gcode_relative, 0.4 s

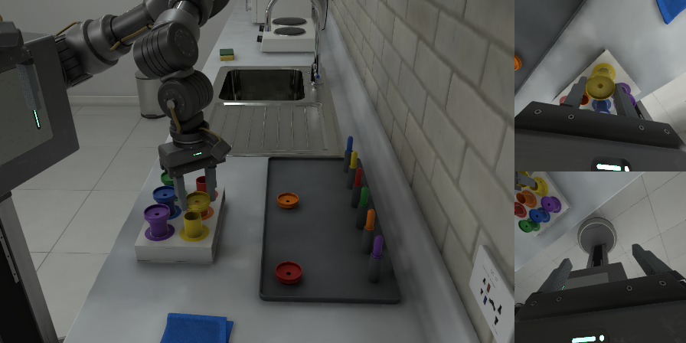R 295 -113 342, 0 0 -100, 0 -100 0, 110. L 499 84 126, 1 0 -100, -57 -82 -1, 49. Base. Camera 909 -556 606, -35 80 -49, 92 40 -2

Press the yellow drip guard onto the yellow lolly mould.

T2 G91 G1 X-8.5 Y-2.7 Z-8.5 A0.0 B0.0 C0.0 S25.0
